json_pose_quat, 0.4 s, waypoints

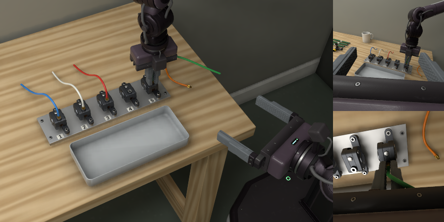R 448 -352 67, 1 0 -100, -100 8 -1, 7. L 468 24 333, 31 -95 -7, -95 -31 -2, 110. Camera 922 453 1084, -35 -53 -78, -87 49 5
{"right": {"position": [0.448, -0.352, 0.067], "rotation": [0.002, -0.679, 0.734, -0.003], "gripper": 0.007}, "left": {"position": [0.468, 0.024, 0.333], "rotation": [0.394, 0.589, -0.434, 0.556], "gripper": 0.110}}

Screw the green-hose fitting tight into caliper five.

{"right": {"position": [0.447, -0.353, 0.067], "rotation": [0.000, -0.348, 0.938, -0.001], "gripper": 0.000}, "left": {"rotation": [0.393, 0.589, -0.435, 0.557]}}
